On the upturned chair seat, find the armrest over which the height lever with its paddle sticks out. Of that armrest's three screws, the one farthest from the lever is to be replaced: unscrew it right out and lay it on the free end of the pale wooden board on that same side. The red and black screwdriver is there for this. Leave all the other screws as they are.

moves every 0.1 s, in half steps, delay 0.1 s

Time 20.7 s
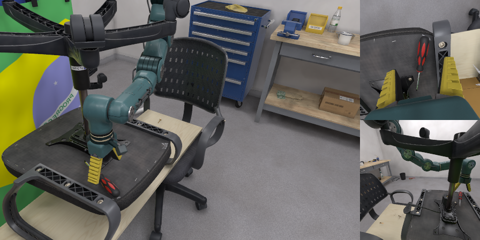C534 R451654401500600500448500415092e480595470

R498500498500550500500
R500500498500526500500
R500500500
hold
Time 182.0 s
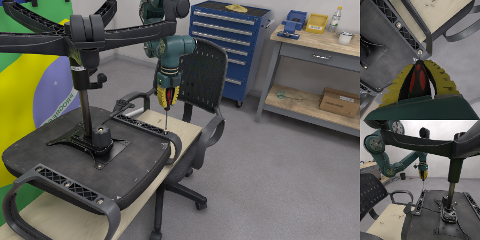C534 R497631473500600499585500553017e478597543

R493490507483514491500
R494496497481508491500
R494504485476508488500
R493510479470508485500
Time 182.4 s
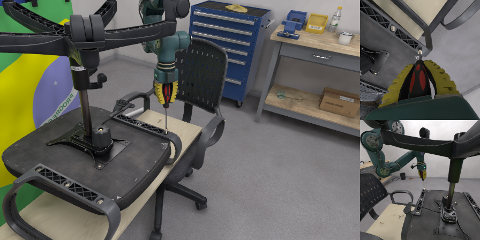C534 R495629473507599486590500543017e474594553

R490516478466510486500
R485520479464512486500
R483522481464512486500
R483524483465512488500
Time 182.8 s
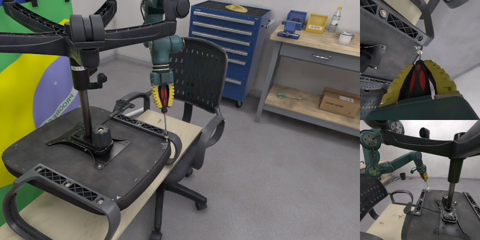C534 R493633469515591461593499536017e474591566

R481524483465514490500
R480524485463512490500
R482524489463510492500
R485524495463510492500
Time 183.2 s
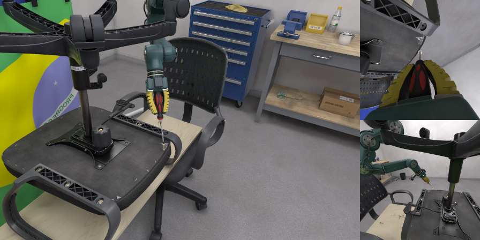C534 R489638466518579441596499528017e475588575

R483524503463508492500
R484524510463506492500
R487524516463504492500
R486524522464504494500
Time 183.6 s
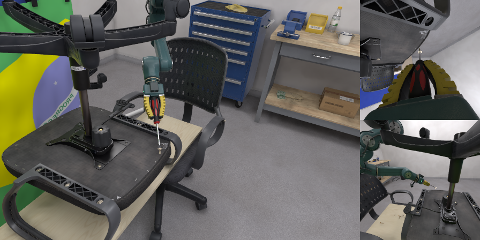C534 R486644466518555418598500521017e477582583

R488522524465502492500
R490522525463502492500
R486520524463504494500e504518490
R486520522464504494500
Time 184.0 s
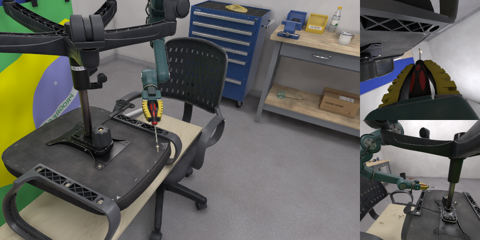C534 R483649472518530406598500519017e476585584

R490522521464504494500
R488522522466504494500
R495524519474502496500
R496530513484502497500
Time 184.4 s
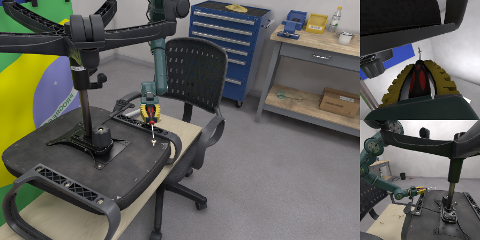C534 R481654477516505401599500516017e478592578

R497536508
R499538506
R499530504
R502520502
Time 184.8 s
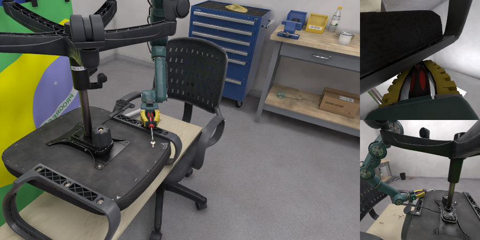C534 R480662479515500401599500515017e480598573

hold
R498502500
hold
R500500500
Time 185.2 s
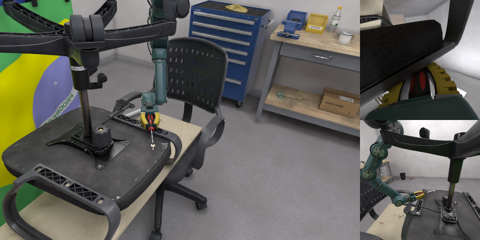C534 R480663479516500401599500516017e480598572

hold
hold
R500500500500500500528
hold
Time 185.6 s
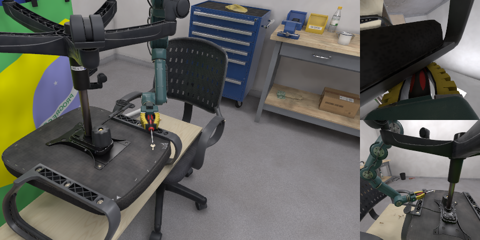C534 R480664479515500401599500515017e480598572

hold
hold
R500500500502500500500
R500500500510500502500
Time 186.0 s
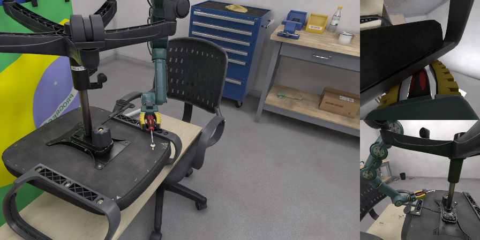C534 R480664479515500401599500515044e480598572

R500498500520500503500
R500498500528500505500
R500500502532500505500
R500498502536500506500
